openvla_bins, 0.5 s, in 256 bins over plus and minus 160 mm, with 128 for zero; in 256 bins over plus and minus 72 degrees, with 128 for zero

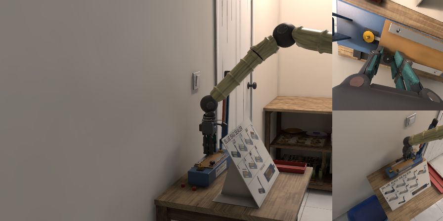R 218 195 2029, 4 98 19, -41 19 -89, 31. Base. Camera 691, -3 -98 -19

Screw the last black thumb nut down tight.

128 128 129 126 81 119 37 128 128 128
